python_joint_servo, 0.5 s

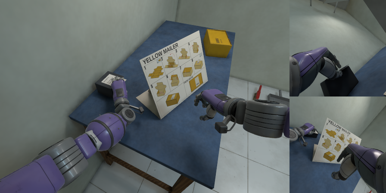R joints 93 73 -103 130 15 -46 80, 451 -201 170, 23 10 -97, 95 20 24, 25, tips 15 20 124, 15 74 126, 6 44 74, -10 41 66. L joints 57 6 -57 41 -81 -56 127, 688 130 81, 83 24 -50, -48 -14 -87, 7, tips 15 -35 124, 21 -59 125, 4 -57 125, -13 -55 122. Torso joints 482. Base. Head 0 48. Camera 139 0 591, 67 0 -74, 0 -100 0
right.servo_j([1.623, 1.272, -1.789, 2.276, 0.254, -0.794, 1.395])
right.gripper.move(0.025)
right.move_thumb(0.015, 0.020, 0.124)
right.move_index(0.015, 0.074, 0.126)
right.move_middle(0.006, 0.044, 0.074)
right.move_ring(-0.010, 0.041, 0.066)
left.servo_j([0.989, 0.099, -0.993, 0.714, -1.416, -0.982, 2.208])
left.gripper.move(0.007)
left.move_thumb(0.015, -0.035, 0.124)
left.move_index(0.021, -0.059, 0.125)
left.move_middle(0.004, -0.057, 0.125)
left.move_ring(-0.013, -0.055, 0.122)
torso.move(0.482)
base.move(0.000, 0.000, 0.000)
head.move(0.001, 0.836)

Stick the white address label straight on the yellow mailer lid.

right.servo_j([1.623, 1.271, -1.789, 2.275, 0.255, -0.794, 1.394])
left.servo_j([0.990, 0.097, -0.993, 0.710, -1.416, -0.981, 2.210])
left.gripper.move(0.000)
left.move_thumb(0.015, -0.043, 0.124)
left.move_index(0.021, -0.053, 0.125)
left.move_middle(0.004, -0.053, 0.124)
left.move_ring(-0.013, -0.048, 0.122)
